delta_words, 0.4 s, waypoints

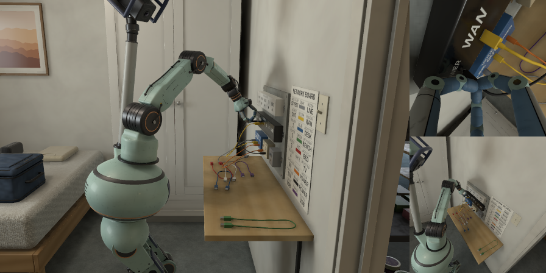R 268 312 1716, 55 84 1, -84 55 -1, 0, tips 0 -8 131, 8 2 134, -8 2 135. Base. Camera 1344, 0 23 97, 100 -1 0

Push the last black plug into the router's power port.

R right 14 tipaway 0 open 6t500509494i478490481m522490481 B500500500
